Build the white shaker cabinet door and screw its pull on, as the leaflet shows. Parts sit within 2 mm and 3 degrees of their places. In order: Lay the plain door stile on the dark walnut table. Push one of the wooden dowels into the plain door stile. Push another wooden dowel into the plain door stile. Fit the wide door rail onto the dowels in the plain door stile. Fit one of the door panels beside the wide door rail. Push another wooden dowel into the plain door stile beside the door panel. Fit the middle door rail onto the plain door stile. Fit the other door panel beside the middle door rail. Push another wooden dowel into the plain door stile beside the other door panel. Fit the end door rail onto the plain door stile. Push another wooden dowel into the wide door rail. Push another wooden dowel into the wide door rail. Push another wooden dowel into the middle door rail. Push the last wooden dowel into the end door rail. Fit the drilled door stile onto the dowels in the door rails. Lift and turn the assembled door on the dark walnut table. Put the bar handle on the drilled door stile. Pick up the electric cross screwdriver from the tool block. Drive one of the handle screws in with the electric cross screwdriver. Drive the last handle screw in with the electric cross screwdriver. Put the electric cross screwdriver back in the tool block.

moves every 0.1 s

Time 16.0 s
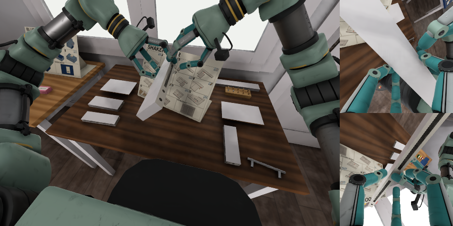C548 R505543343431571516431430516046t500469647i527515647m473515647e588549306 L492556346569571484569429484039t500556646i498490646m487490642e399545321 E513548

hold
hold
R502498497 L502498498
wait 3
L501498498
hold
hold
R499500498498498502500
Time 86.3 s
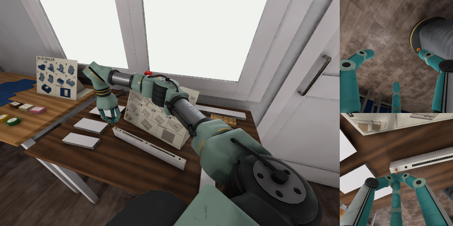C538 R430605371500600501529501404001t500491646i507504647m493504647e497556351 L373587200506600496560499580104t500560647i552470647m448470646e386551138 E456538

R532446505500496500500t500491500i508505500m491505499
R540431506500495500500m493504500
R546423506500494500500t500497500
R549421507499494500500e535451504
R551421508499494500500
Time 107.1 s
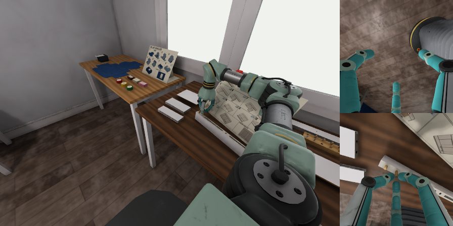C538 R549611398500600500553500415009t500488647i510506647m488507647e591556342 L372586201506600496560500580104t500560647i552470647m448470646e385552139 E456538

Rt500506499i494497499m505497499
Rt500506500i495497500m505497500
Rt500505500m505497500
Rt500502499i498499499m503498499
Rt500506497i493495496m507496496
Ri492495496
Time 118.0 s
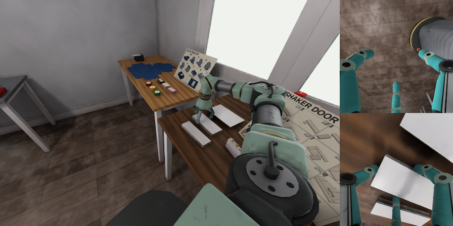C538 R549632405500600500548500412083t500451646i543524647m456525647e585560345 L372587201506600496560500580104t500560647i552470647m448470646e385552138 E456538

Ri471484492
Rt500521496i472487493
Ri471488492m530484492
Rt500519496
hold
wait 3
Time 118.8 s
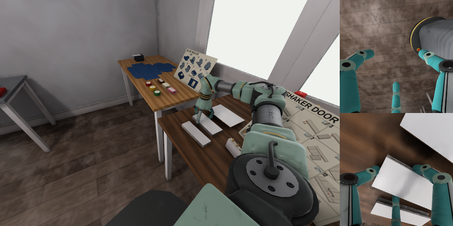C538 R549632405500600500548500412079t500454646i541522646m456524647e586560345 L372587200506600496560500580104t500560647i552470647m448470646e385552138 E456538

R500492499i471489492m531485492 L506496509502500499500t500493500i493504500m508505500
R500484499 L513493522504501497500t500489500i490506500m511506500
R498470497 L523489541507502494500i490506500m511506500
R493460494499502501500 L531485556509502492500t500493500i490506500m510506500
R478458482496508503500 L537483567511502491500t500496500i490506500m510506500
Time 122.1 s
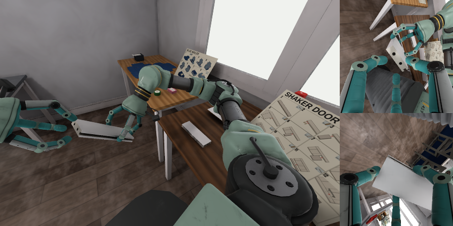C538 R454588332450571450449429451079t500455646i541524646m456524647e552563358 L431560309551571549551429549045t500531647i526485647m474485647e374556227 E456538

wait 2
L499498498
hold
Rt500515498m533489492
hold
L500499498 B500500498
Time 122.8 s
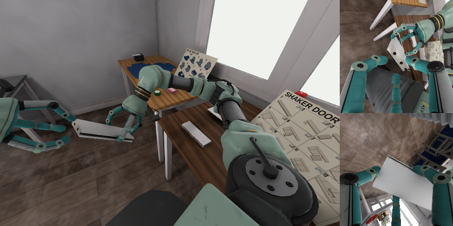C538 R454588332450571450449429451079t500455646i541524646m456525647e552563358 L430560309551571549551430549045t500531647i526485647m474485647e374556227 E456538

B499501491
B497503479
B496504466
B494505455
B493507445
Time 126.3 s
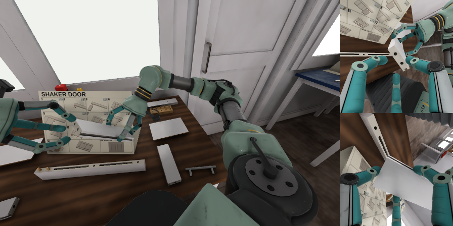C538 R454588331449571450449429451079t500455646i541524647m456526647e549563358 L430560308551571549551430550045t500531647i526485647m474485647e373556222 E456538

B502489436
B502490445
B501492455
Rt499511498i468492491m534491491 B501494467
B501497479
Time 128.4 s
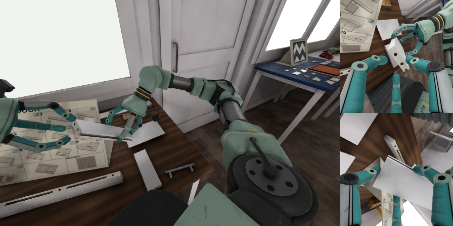C538 R454588332449571451449429451079t500455646i541524646m457526647e552563358 L430561309551571549551429549045t500531647i526485647m474485647e374556227 E456538

Rt499510498 L510509507499498499500
Rt499510498 L514514511499498498500
Rt499510498 L514516511499498499500
Rt499510498 L512514510
Rt499510498 L509510506
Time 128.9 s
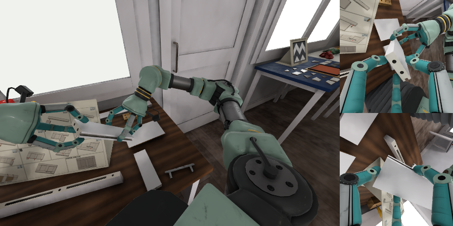C538 R454588332449571451449429451079t500455646i541524646m457526647e552563358 L435566313550571549549430552045t500531647i526485647m474485647e376559231 E456538

Rt499510498
Rt499510498
Rt499510498
Rt499510498
Rt499510498
Rt499510498 Lt500496500i495503500m504502500
Rt499510498 Lt500495500m505503500
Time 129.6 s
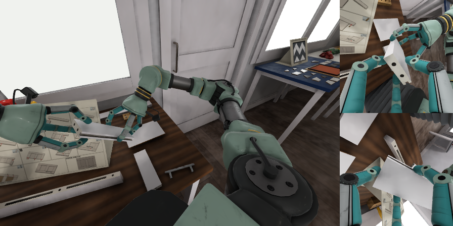C538 R454588332449571451449429451079t500455646i541524646m457526647e552563358 L436567314550571549549430552041t500529647i524486647m475486647e376560232 E456538

Rt499510498 Lt500495500i495503500
Rt499510498 Lt500495500i495503500m505503500
Rt499510498 Lt500495500i495503500m505503500
Rt499510498 Lt500495500i495503500m505503500
Rt499510498 Lt500495500i494503500m505503500
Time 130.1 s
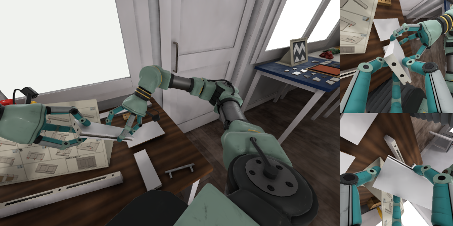C538 R454588332449571451449429451079t500455646i541524646m457526647e552563358 L436567314550571549549430552026t500522647i518489647m482489647e376560232 E456538

Rt499510498 Lt500500499i499501499m505503499
Rt499510499 Lt500500499m506504499
Rt499510499m535491491 Lm506504499
Rt499510498
Rt499510498 Lt500499500m505504499
Rt499510498 Lm506504499
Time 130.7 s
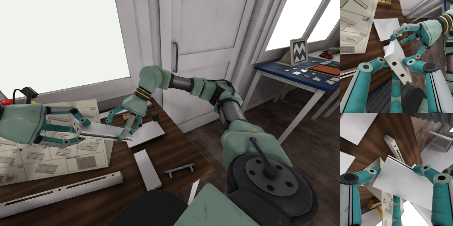C538 R454588332449571450449429451079t500455646i541524646m457526647e552563358 L436567314550571549549430552023t500524647i517490646m487491648e376560232 E456538

Rt499510498 Lm506505499
Rt499510498 Lm506505499
Rt499510498 Lm506506498
Rt499510498 Lm505505498
Rt499510498 Lt500489496i489506495m513510491
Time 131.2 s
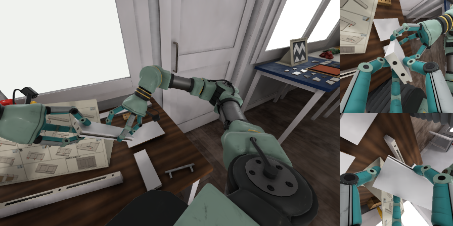C538 R454588332449570450449429451079t500455646i541524646m457526647e552563358 L436567314550571549549430552021t500524647i517490646m491493648e376560232 E456538

Rt499510498 Lt500480491i479512487m523515482
Rt499510499 Lt500475486i473515481m529519474
Rt499510499 Lt500475487i482513486m522519479
Rt499510499 Lt500475487i484514488m522520480
Rt499510498 Lt500476488m521520480
Rt499510498
Rt499510498
Rt499510498 Li485515488m520521480
Rt499510498m535491491
Rt499509498
Rt499509498
Rt499509498 Lt500475487i486515488m519522480
Rt499510498
Rt499510499i468491492
Rt499509499m535492491
Rt499505500i484494498m517494498
Rt500500499i499500500m500500501 Li487515489m518523481
Rt500499500i501501500m499501500
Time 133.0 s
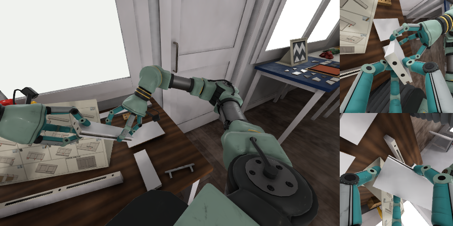C538 R454588332449570451449429451080t500455647i542525647m456527647e552563358 L436567314550571549548430552010t500522646i508493643m497493645e376560232 E456538

Rt500497500i502501500m498501500
Rt500497500i503502500m498502500
Rt500490500i506504500m494504500 Lt500474486i488515490
Rt500486500i512507500m489506500 Li481512485m517524481
Rt500488500i508504499m492504499
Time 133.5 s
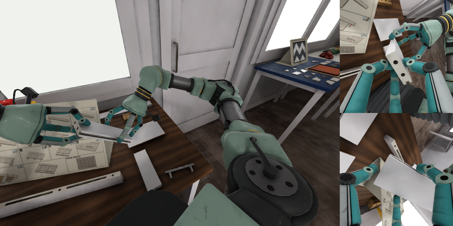C538 R454588332449570450449429451094t500447646i547528647m451530647e552563358 L436567314550571549549430552010t500523647i509494643m498494645e376560232 E456538

R500499498i504502499m498500499
Ri501500500
hold
Li481513486m516524482
hold
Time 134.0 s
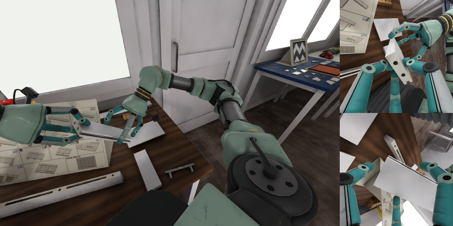C538 R454588331449570450449429451108t500438646i554532647m446531646e552563358 L436567314550571549549430552010t500523647i508493642m497494645e376560232 E456538

hold
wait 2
R502496500 Lm515525482
R505492504
R512483509
R520474516
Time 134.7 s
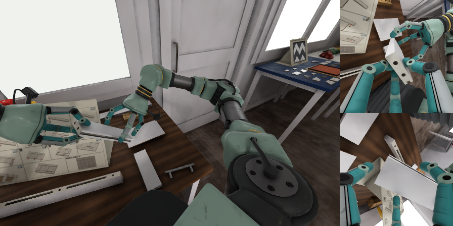C538 R455586333449571450449429451108t500438646i554531647m446531646e553562358 L436567314550571549549430552010t500523647i507494643m497494645e376560232 E456538

R534476514502500498500
R552489505504500496500 Lt500473485m514525483
R567506493507500493500 L495495496498499500500
R574520483509500491500 L487489492495496500500t500475487m524518478
R570525479508500491500 L473480486489492500500
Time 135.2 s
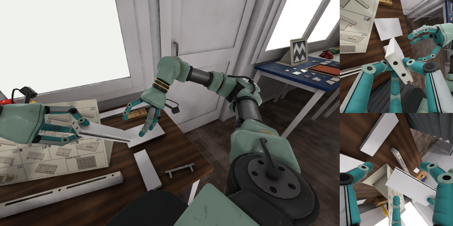C538 R472583335452575454446434448108t500438646i554531647m446531646e570558353 L435567314550572549549430553010t500523647i507494642m496494645e376559231 E456538

R557524480507500492500 L457473479483486501500
R540517485505499494500 L443471474478481502500
R522509491 L435475470475478503500
L431482468474476504500
L430488467475474505500
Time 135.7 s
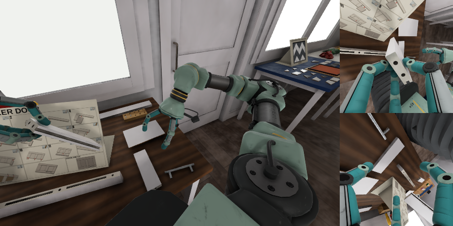C538 R491591330459582460441443443108t500438646i554531647m446531646e583557346 L413558304538585536534451580010t500523647i507494643m497494645e373542224 E456538

L430493466476473507500
L430495466477472508500
L430500466478471510500
L430506467479471511500
L431516468480471512500
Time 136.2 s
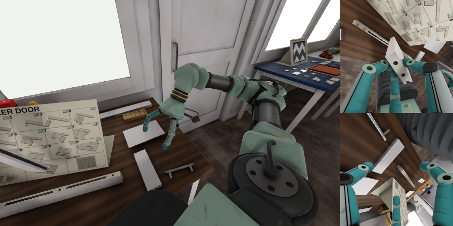C538 R491591330459582460441443443108t500438646i554531647m446531646e584557346 L386558291518597518502481598010t500523647i508494643m497494645e374528215 E456538

L434526469482472512500
L442531472485476511500
L454531478489481510500
L469523484493487507500e496511500
L484514491496493505500
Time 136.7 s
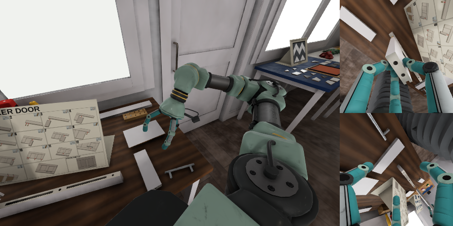C538 R491591330460582460441443443108t500438646i554531647m446531646e584557346 L364569281502600502473499596010t500523647i508494643m497494645e374527212 E456538

L494505495
hold
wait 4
L501499499
hold
hold
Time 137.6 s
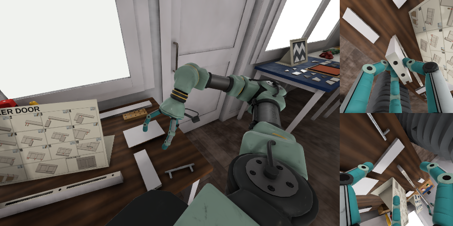C538 R491591330460582460441443443108t500438646i554531647m446531646e584557346 L362571280499600500470500596010t500523647i508494643m497494645e374528212 E456538

hold
L500498499 E502500
E516500
E543500
E578500
E611500
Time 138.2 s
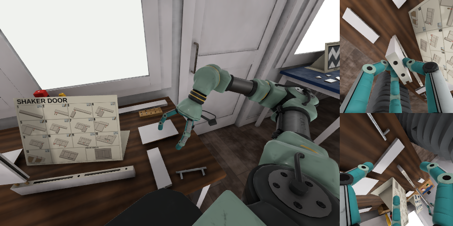C538 R505591331455582466434443451108t500438646i554531647m446531646e598557334 L370571298499600500483500599010t500523647i508494643m497494645e373528229 E464538

E636500
E649500
Li482513485m522519478 E649500
Li483512485m522518478 E636500
Li484512485m521518478 E610500
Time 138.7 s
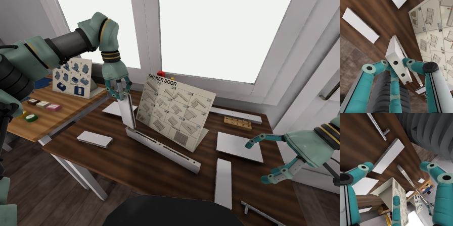C538 R576591297444582508419443512108t500438646i554531647m446531646e645557234 L457570369499600500558500582010t500523647i508494642m498494645e411528319 E509538

Lm520518479 E574500
R499499499 Li484512486
Li484512486m518518480
Li485512486
Lm517519481
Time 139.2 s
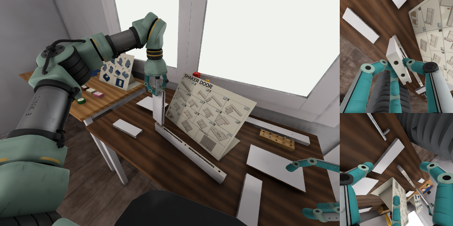C538 R588591282446582518422443527108t500438646i554531647m446531646e644557206 L485570375500600500572500569011t500522646i509494641m498493644e430528334 E520538

Li486512487m516519481
hold
Li487512488m515519482
L499500498500499499500i486512488m516519482
L499502498501497498500i485512488m518518481
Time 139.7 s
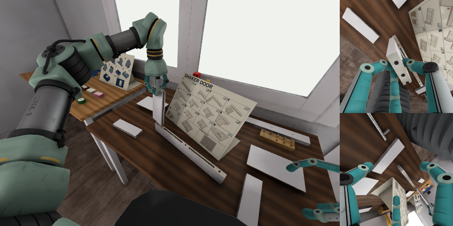C538 R588591281446582519422443527108t500438646i554531647m446531646e644557206 L486571375500600500572500569011t500522646i509493641m498493643e430528334 E520538

L499505497501496497500i484512488
L498508497502494496500i483512488m519519481
L498509497502493496500m520519481
L498508497502493496500i482513488
L498506498502495497500
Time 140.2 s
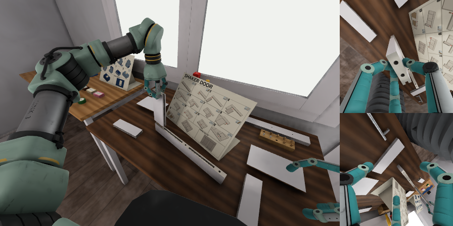C538 R588591281446582519422443527108t500438646i554531647m446531646e644557206 L486574374504600503566495575011t500522646i509493642m498493644e426533335 E520538

hold
Li482513487
L499499498500500499500m521519480
Li481513487m522519480
hold
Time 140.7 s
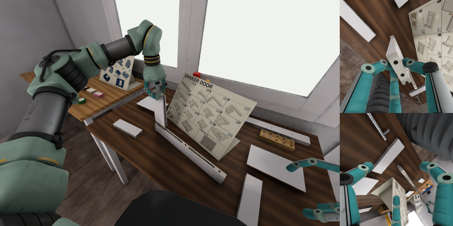C538 R588591281446582519422443527108t500438646i554531647m446531646e644557206 L486575374506600504565493576011t500522646i509493642m499493644e425534335 E520538

L499498499
hold
hold
L500498500500500501500
L500498500500500502500
L500498500501500503500
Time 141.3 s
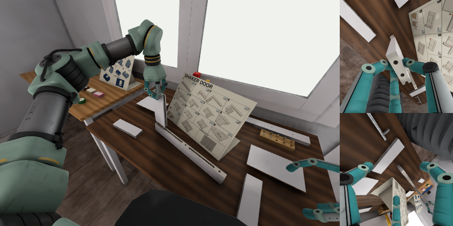C538 R588591281446582519422443527108t500438646i554531647m446531646e644557206 L486575374505600503565494576011t500522646i509493642m499493645e425534335 E520538

L500498500501500503500
hold
hold
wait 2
L499498499500500501500
L499498499499500501500
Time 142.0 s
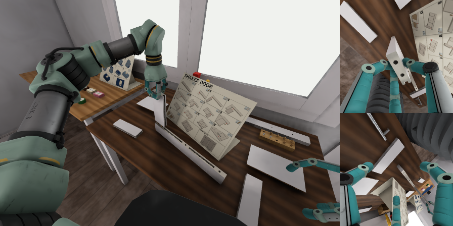C538 R588591281446582519422443527108t500438646i554531647m446531646e644557206 L486575375502600504565495576011t500522646i509493642m499493645e427533335 E520538

hold
hold
hold
L498498499
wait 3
L499499498
L499500498t500476488m522519478
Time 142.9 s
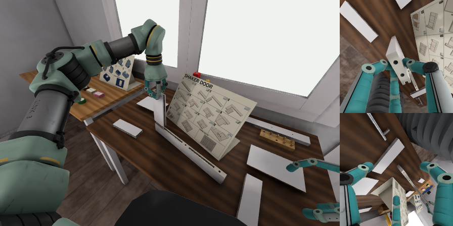C538 R588591281446582519422443527108t500438646i554531647m446531646e644557206 L486575375502600503565497576011t500522646i509493642m499493645e427532335 E520538

L499500498501500500500
L499500498
L499501498
L499502498
L499502499
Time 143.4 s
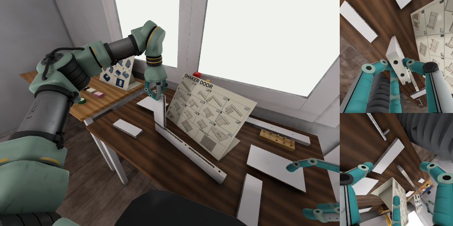C538 R588591281446582519422443527108t500438646i554531647m446531646e644557206 L486576374501600504565496576011t500522646i509494642m499493645e427533335 E520538

L499502499
L499502499
L499502499
hold
hold
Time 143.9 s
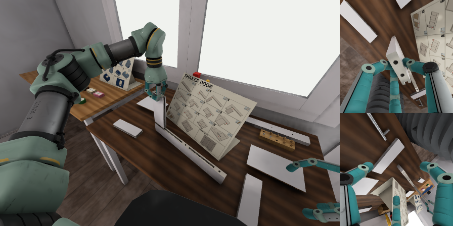C538 R588591281446582519422443527108t500438646i554531647m446531646e644557206 L486577374501600504565496576010t500522646i509494642m499493644e427534335 E520538

hold
L498503499
L498505499
L498507499
L499509500
L499511500m521519479
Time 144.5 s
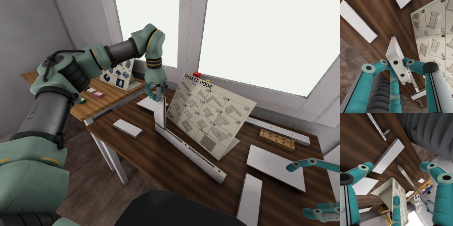C538 R588591282446582519422443527108t500438646i554531647m446531646e644557206 L486577375502600505565495576010t500522646i509494642m499493644e426535336 E520538

L499512500499500500500
L498514500
L498515500m521518480
hold
hold
hold
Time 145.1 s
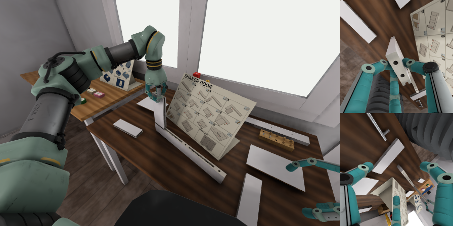C538 R588591282446582519422443527108t500438646i554531647m446531646e644557207 L486578375503600505565494576011t500522646i509493642m499493644e426536336 E520538

L498518501498501501500t500482492i485510490m517514486
L497524502497503502500t500494498i495504497m506505496
L497537503496506502500t500501500i501500500m499500500
L496545504496507502500t500502500i501499500m498499500
L497541504497507502500t500503500i502499500m498499500
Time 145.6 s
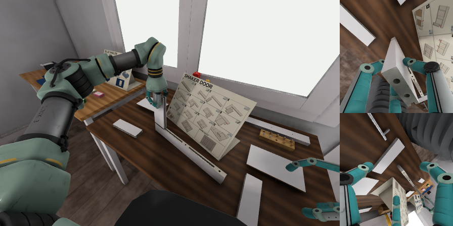C538 R588591282446582518422443527108t500438646i554531647m446531646e644557206 L485587376501600502569498573015t500524646i511492643m497491645e426540337 E520538

L497532502498506501500t500504500i503498500m497499499
L498521500t500511500i512494502m482493501
L499515499t500509500i514494503m479493502
L499511499t500504500m482494502
L499510499t500497500i507497502m490497501
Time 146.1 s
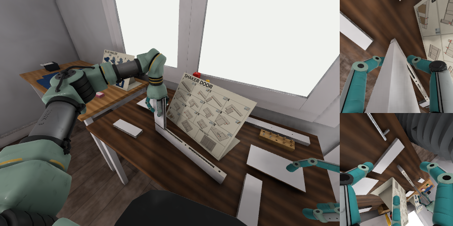C538 R588591281446582519422443527108t500438646i554531647m446531646e644557206 L485596376500600500572499569042t500534646i523486645m478485646e426545337 E520538

L498513499m495499500
L498516499t500498500
L498519499
L498522499
L498524499
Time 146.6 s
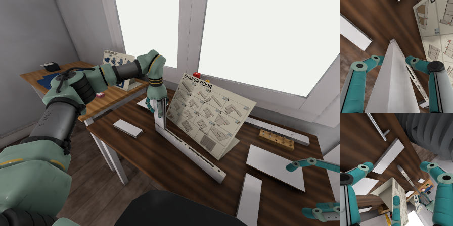C538 R588591282446582519422443527108t500438646i554531647m446531646e644557207 L485597377502600501572498569046t500531646i526485646m473484646e426546338 E520538

L498526499
L497526499
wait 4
L497525498
L497526498
L497527498
L497528498
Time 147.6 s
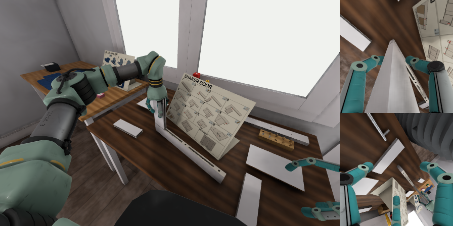C538 R588591283446582519422443527108t500438646i554531647m446531646e644558208 L486598378502600502572497569046t500531646i526485646m473484646e426547339 E520538

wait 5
L497527498497500502500
L497528497496500502500
L498528497496500501500
L498528497496500501500
L498528497496500501500
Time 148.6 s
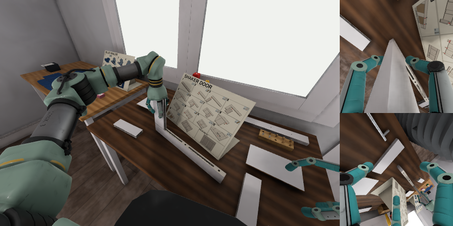C538 R588591283446582519422443527108t500438646i554531647m446531646e644558209 L486598378503600501572497569046t500531646i526485646m473484646e426548339 E520538

hold
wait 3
L496528498498500503500
L496528499499500504500
L495528500501500505500
L494528500501500506500
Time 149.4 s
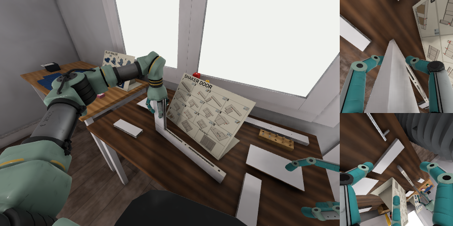C538 R588591283446582519422443527108t500438646i554531647m446531646e644558209 L486598378502600502572497569046t500531646i526485646m473484646e426547339 E520538

hold
hold
L496528499499500504500
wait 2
L497528498498500503500
L498528498497500501500
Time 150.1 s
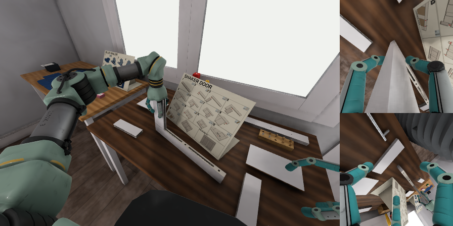C538 R588591283446582519422443527108t500438646i554531647m446531646e644558209 L485598379501600503572497569046t500531646i526485646m473484646e426547339 E520538

L499528497496500500500
L498529496495500500500
L499529495494500500500
L498529495494500500500
L498529496
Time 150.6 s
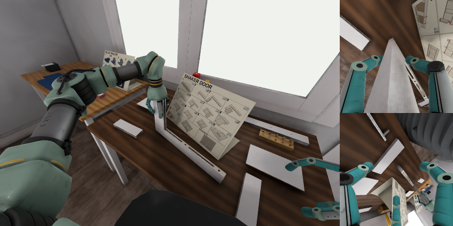C538 R588591283446582519422443527108t500438646i554531647m446531646e644557209 L486598378504600500572497569046t500531646i526485646m473484646e426548339 E520538

hold
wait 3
L497529498497500502500
L497530498498500503500
L496530499499500504500
L496530499499500504500
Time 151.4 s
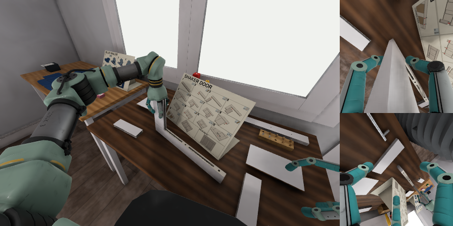C538 R588591283446582519422443527108t500438646i554531647m446531646e644557209 L486598378503600502572497569046t500531646i526485646m473484646e426548339 E520538

L495530499499500505500
L495530499499500505500
hold
hold
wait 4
R505500504505496499500t500509500i493496500m508495500 L496523499
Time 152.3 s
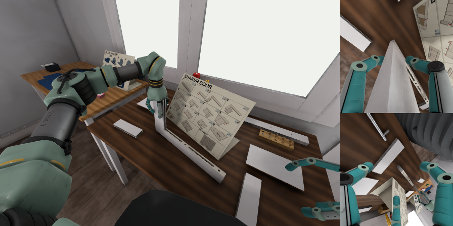C538 R588591283446582519422443527108t500438646i554531647m447531646e644557209 L485598379502600502572497569046t500531646i526485646m473484646e426547339 E520538

R511500506511490497500t500512500i490494500m511493500 L496514499
R521500509521482494500i490494500m511493500 L496498499
R528500510528476492500t500506500i490494500m511494500 L497479499
R534500510534471489500t500503500i490494500m511494500 L497453499499500501500
R537500509537469487500t500504500i490494500m510494500 L498426498
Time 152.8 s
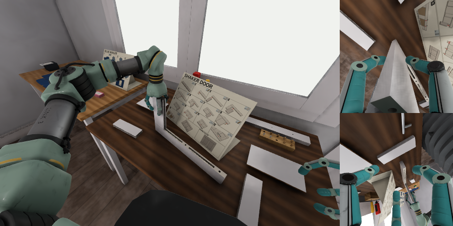C538 R597591285446579529416448487074t500451646i539522647m464521646e643557200 L484591377499600500572500569046t500531646i526485646m473484646e427543336 E520538

R538500508538469485500t500509500i490494500m510494500 L499409495
R538501509538469483500t500512500i489494500m510494500 L497406492499500498500e514445488
R538503511538470482500t500512500i489494500m510494500 L492412480497500492500
R536506512538471480500t500512500i489494500m509495500 L484424465494500486500
R534510512538472478500t500512500i495497500m504498500 L475446445491500478500
